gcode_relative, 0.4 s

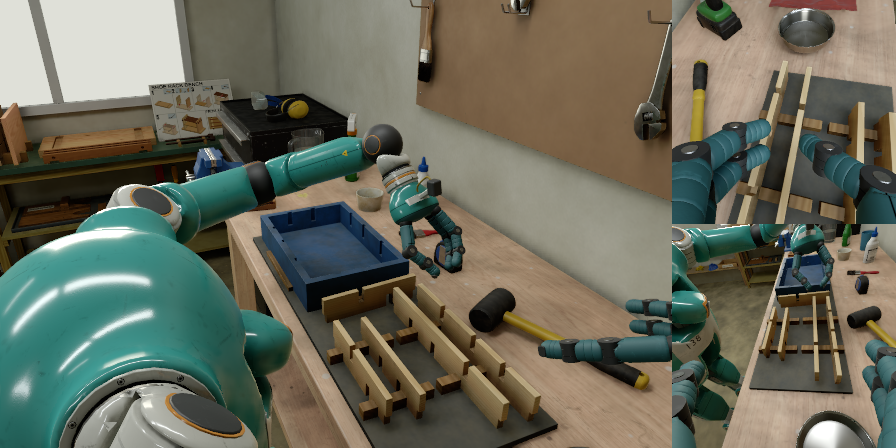R 461 -241 305, -17 87 -46, 99 13 -11, 126, tips 0 -75 146, 12 74 147, -12 74 147. L 496 97 202, 18 -64 -75, -98 -17 -9, 23, tips 0 21 146, 12 -19 147, -12 -19 147. Base. Camera 45 -535 637, 34 84 -43, 92 -38 -1

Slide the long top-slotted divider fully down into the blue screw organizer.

T2 G91 G1 X27.8 Y-17.1 Z-54.4 A2.9 B2.1 C-5.0 S22.3
